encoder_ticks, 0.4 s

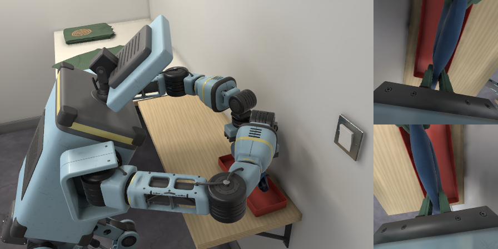R joints 123 35 -85 89 91 -96 -39, 569 -188 102, 0 0 -100, 100 6 0, 16. L joints 124 -2 -86 63 91 -94 -20, 562 -56 102, 0 0 -100, -100 -8 0, 16. Torso joints 339. Base. Camera 118 -1033 936, 21 81 -55, 96 -28 -5
3444,2443,1086,3061,3078,954,1603,16,3463,2027,1065,2770,3082,977,1822,16,339,0,0,2048

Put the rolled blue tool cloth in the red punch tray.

3436,2445,1084,3060,3066,963,1593,12,3455,2022,1061,2763,3072,987,1825,11,339,0,0,2048
